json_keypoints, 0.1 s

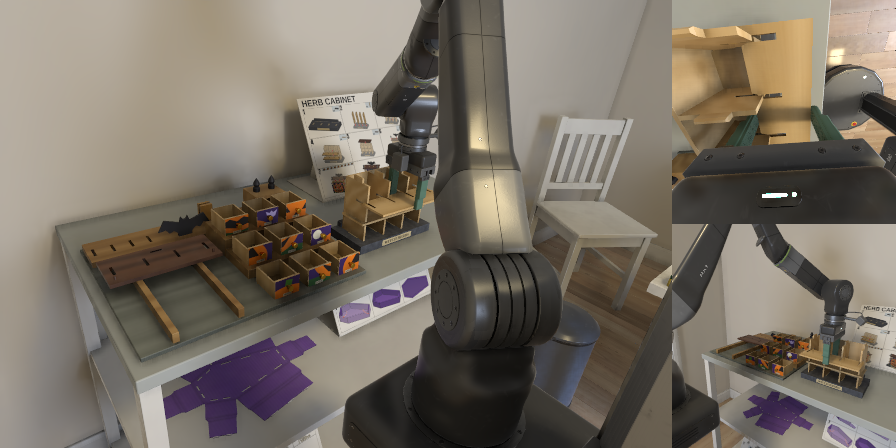R 492 -323 123, -1 0 -100, -100 1 1, 74. Base. Camera -162 448 547, 68 -58 -45, -62 -78 7
{"arm": {"points": [493.1, -323.7, 243.1, 539.2, -323.5, 122.7, 445.4, -322.9, 123.4]}, "base": [0.0, 0.0, 0.000]}

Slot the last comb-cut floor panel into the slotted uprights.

{"arm": {"points": [512.6, -323.6, 242.9, 554.0, -323.4, 122.8, 470.2, -322.8, 123.1]}, "base": [-0.1, -0.2, 0.000]}
